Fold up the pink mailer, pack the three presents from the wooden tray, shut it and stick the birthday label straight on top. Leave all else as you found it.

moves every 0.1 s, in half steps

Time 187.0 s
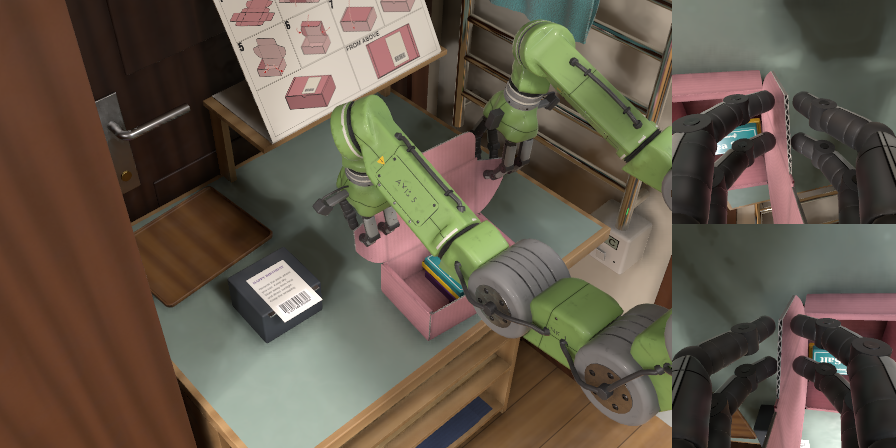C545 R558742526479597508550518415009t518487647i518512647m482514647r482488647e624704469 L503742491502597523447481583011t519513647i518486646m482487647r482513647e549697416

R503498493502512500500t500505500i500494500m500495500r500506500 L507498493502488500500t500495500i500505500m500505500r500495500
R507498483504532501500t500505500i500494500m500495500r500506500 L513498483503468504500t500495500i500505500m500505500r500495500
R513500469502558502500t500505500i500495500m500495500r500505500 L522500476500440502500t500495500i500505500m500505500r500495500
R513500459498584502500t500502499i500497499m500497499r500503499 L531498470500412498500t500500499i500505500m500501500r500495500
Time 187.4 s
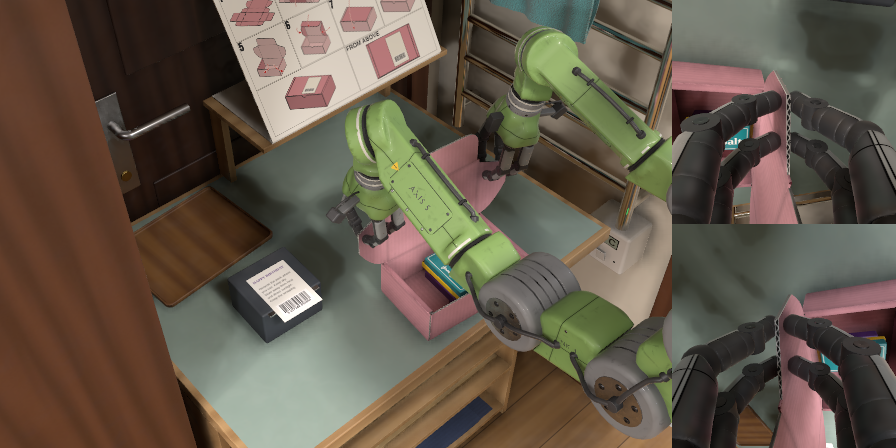C545 R559742524480597513535519408001t518490647i518507647m482510647r482493647e625706465 L504742489497597524434480573002t519508647i518490647m482491647r482509647e553701413

R511502456495600505500t500506497i500493496m500492496r500507496 L538500473503396491500t500500499i500505500m500500499
R502504455492606512500t500510495i500489494m500487494r500511494 L541504479508390486500t500494497i500504498m500507497r500496498
R497506458491606520500t500512494m500486493r500512493 L542506485513390483500t500487496i500507496m500512495r500493496
R493508459492602526500t500511495r500512494 L541508489519394480500t500485494i500510494m500516493r500489494
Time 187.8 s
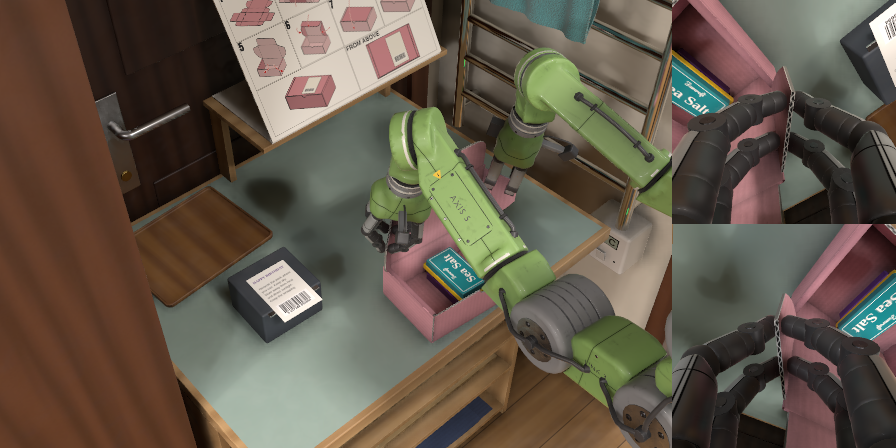C545 R561742515487597522455514412000t518491647i518505646m482509647r482494646e628706457 L513742483485597521401486496000t519509647i518494646m482491647r482506647e562704407

R492508465493592528500t500510496 L538508496521406482500i500511494r500488494
R489506473494574525500t500509496 L529506501520424484500i500513494m500514494
R491508481502550522500 L520508501521448492500
R499512484514522520500 L515514495525476504500
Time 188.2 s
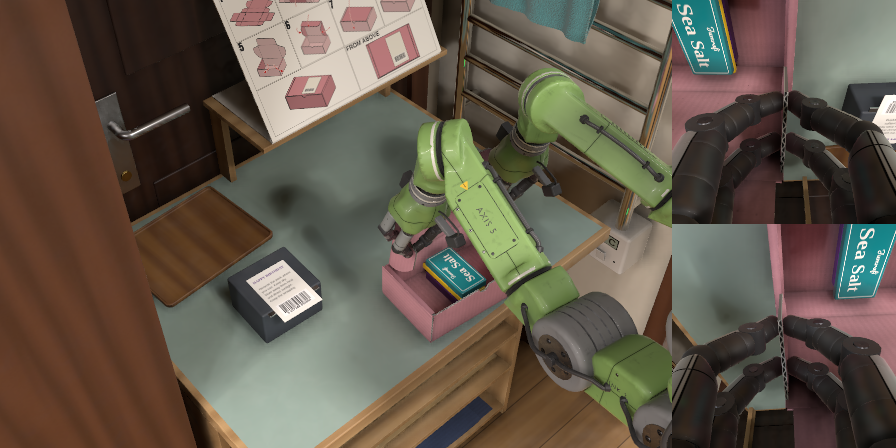C545 R559744509483595528414500449000t518492646i518506646m482508646r482494646e631708451 L518744482481595527419500442000t519507647i518493646m482492646r482506646e567707402

R507518485524506520500 L514518489529494515500t499490496i500512495
R511522482530500521500 L513524483530500519500
R509526484532498521500 L512528486530502521500
R508528486534498521500 L510530488532502521500
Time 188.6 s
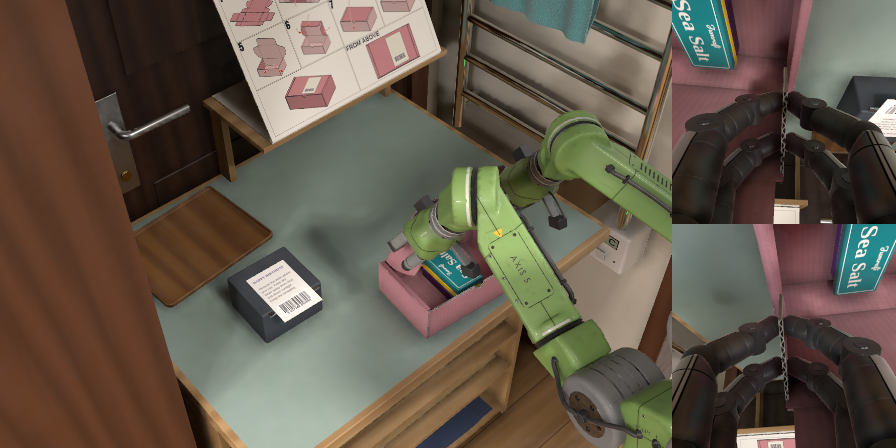C545 R561748506471584546413497451000t518492646i518506646m482508646r482494646e643718442 L520747480469584545420503439000t518507647i518493646m482492646r482507646e576718388

R506530489534498521500 L508532490532502521500i500513494r500487494
R505532491532498521500 L507534491532500521500
R505534491532500521500 L507536493532500523500
R505534493534500522500 L507536493532502523500
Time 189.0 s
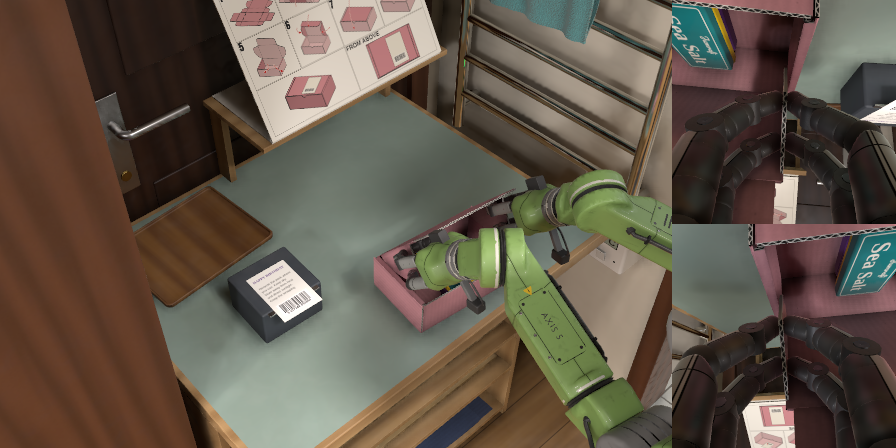C545 R561753505461569562413495451000t518492646i518506646m482508646r482494646e656725434 L521752479459568561420505440000t518507647i518493646m482492646r482506646e584726373

R503532495532498521500 L505534495530502521500
R502530498529498517500 L502532498528500520500
R500522498520498513500 L502524500519500515500t500495498i500507497m500506497r500494497
L504512499509502507500t500499500i500501500m500501500r500500501
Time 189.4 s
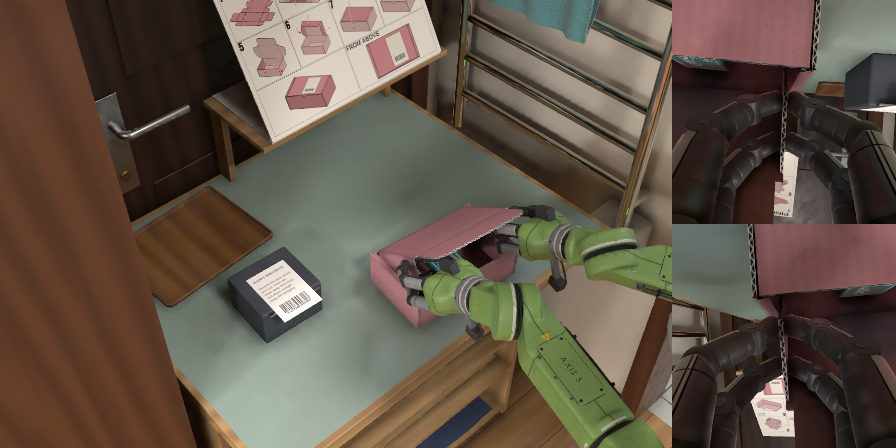C545 R562759505453547575414494449000t518492646i518506646m482508646r482494646e663730431 L521758478450546573419506442000t518507647i518493646m482492647r482507646e589731364

L504502497t500501500i500499500m500499500r500501500
R500500500502500500500 L505498495t500502500i500498500m500498500r500501500
L508496490t500502499i500498499m500498499r500501499
L511490484t500502499i500497500m500497500r500502499
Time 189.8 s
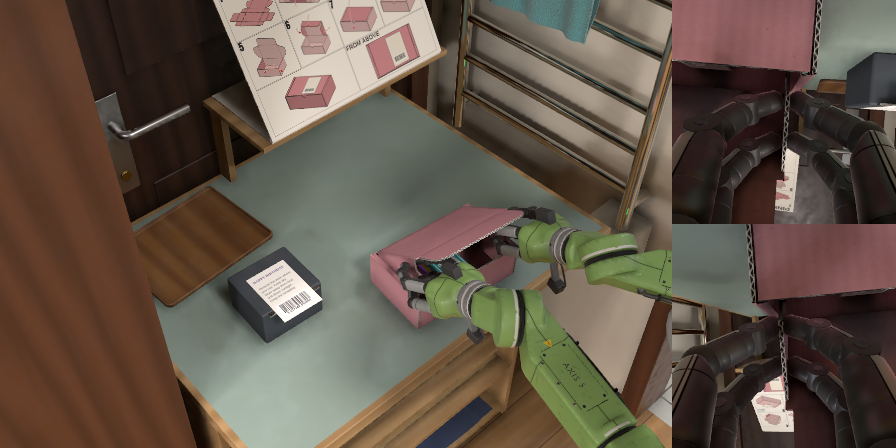C545 R561759505452546575414494449000t518492646i518506646m482508646r482494646e664730431 L522759477451545574419506442004t518511648i518491646m482491646r482510647e590731363

L514484477t500507499i500492500m500492500r500508499
L519482470t500507498r500509499
L510482464t500506499m500495500r500506500
L491486459t500501500
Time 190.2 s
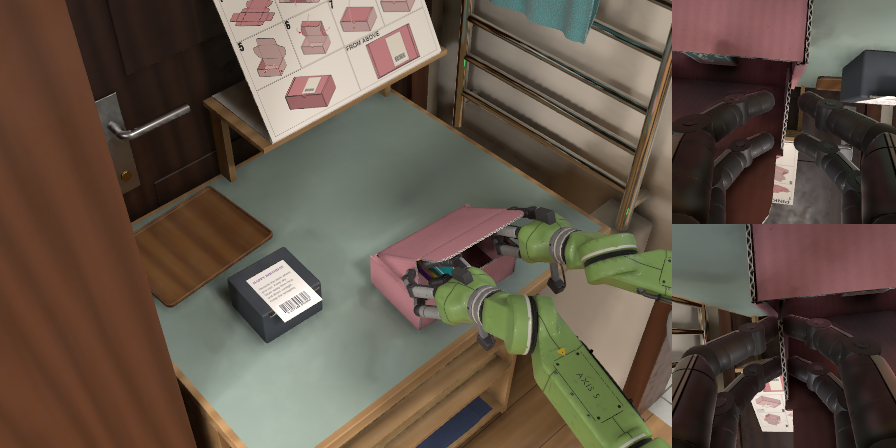C545 R561759505452546575414495449000t518492646i518506646m482508646r482494646e663730431 L525755471451545574419506442018t518518646i518484646m482484646r482517646e593729357

L464490455
L441496453
L446484459487500494500t500496500i500504500m500505500r500496500
L477460472464502480500t500495500
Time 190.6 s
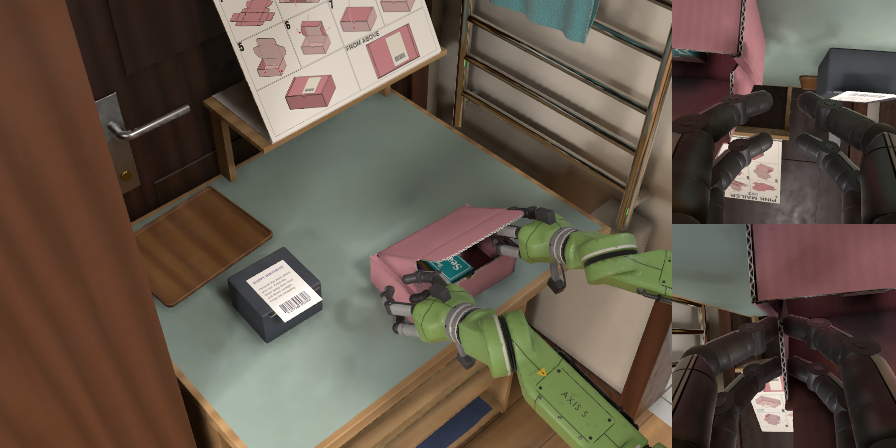C545 R561759505452546575414495449000t518492646i518506646m482508646r482494646e663730431 L515753462452549573418506443017t518517647i518484646m482484647r482517646e595728357

L503440483446504471500t500495500i500504500m500505500r500496500
L515434493439506466500t500495500i500504500m500505500r500496500
L523432502437506462500t500495500i500504500m500505500r500496500
L523438504444504469500t500495500i500504500m500505500r500496500
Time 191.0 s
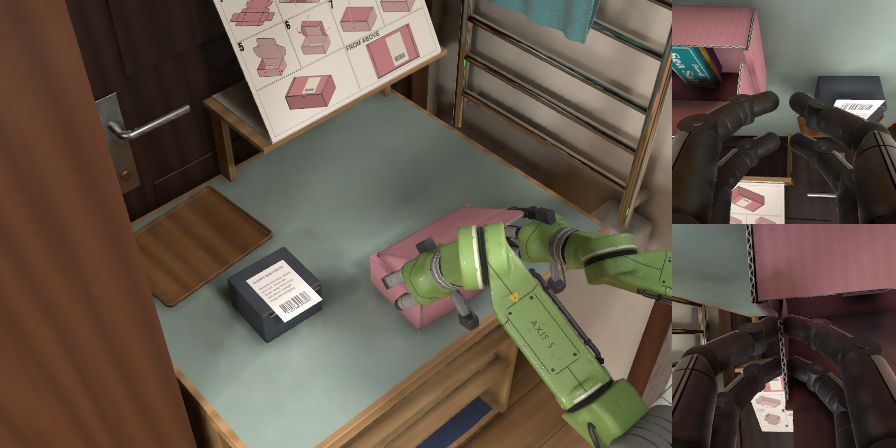C545 R561759505452546575414495449000t518492646i518506646m482508646r482494646e663730431 L518742460471583548417502445005t518510647i518489646m482490647r482512646e581719374

Re500502500 L513462502467502483500t500495500i500504500m500505500r500496500e463432555
L506486499487500494500t500495500i500504500m500504500r500496500e487466518
L504496497t500497500i500505500m500503500r500496500e495492505
Lr500495500e496500503
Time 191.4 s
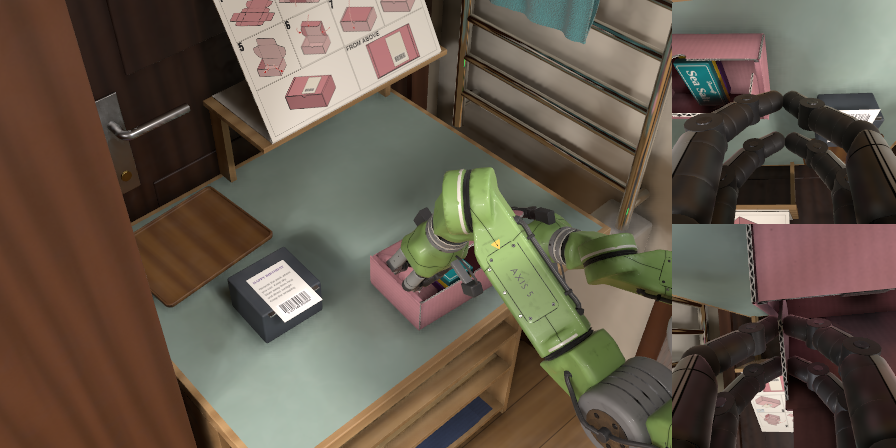C545 R561759505452546575414495449000t518492646i518506646m482508646r482494646e663731431 L520737460477591535416500445000t518506647i518492647m482494647r482508647e577711381

Lt500496498i500505498m500506498r500495498
Lt500495498i500506497m500507497r500494497
L502500500
Lt500495498m500507497
L502500500r500495498
hold
Lt500496498m500506497
